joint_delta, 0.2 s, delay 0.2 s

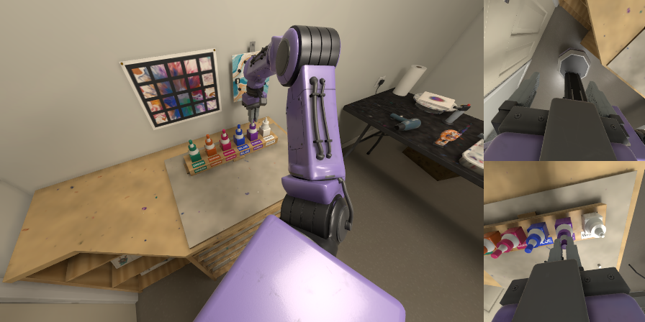R joints 150 29 -32 77 15 -74 5, 453 -600 1047, 0 0 -100, -40 -92 0, 12. L joints 156 52 62 114 -1 -126 101, 360 201 1230, 0 0 -100, 0 -100 0, 94. Torso joints 765. Base. Head -52 48. Camera 98 -62 1479, 41 -52 -75, -79 -62 0

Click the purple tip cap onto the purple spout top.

R495502501503497509497488 L500501500501499500500500 B500500500
